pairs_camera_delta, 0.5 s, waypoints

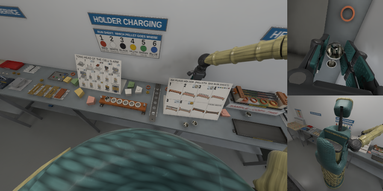R 405 -91 871, 1 60 80, 21 -79 58, 34. Base. Camera 1636, 0 -59 -81

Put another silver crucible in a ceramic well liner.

position x=-192 y=-26 z=+12 rotation rx=+0.1 ry=-0.2 rz=+0.1 grip=-5 | base forward=+0 left=+0 turn_left=+0.0
